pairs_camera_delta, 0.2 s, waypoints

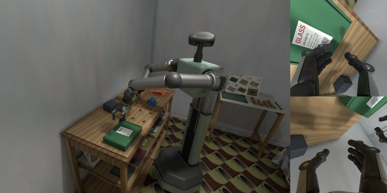R -210 68 1279, -75 62 -21, 28 2 -96, 49, tips 0 -34 145, 23 33 147, 0 33 147, -23 33 147. L -213 176 1088, -43 82 37, -90 -37 -22, 31, tips 0 25 145, 23 -24 147, 0 -24 147, -23 -25 147. Base. Camera 798, 6 -90 -43

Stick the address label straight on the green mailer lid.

R: position x=+0 y=+1 z=+0 rotation rx=+0.3 ry=+0.0 rz=+0.1 grip=+1 thumb thumb_x=+0 thumb_y=+0 thumb_z=+0 index index_x=+0 index_y=+0 index_z=+0 middle middle_x=+0 middle_y=+0 middle_z=+0 ring ring_x=+0 ring_y=+0 ring_z=+0 | L: position x=+22 y=-27 z=-25 rotation rx=-0.2 ry=+0.1 rz=-1.1 grip=+13 thumb thumb_x=+0 thumb_y=+7 thumb_z=+0 index index_x=+0 index_y=-7 index_z=+0 middle middle_x=+0 middle_y=-6 middle_z=+0 ring ring_x=+0 ring_y=-5 ring_z=+0 | base forward=+0 left=+0 turn_left=+0.1
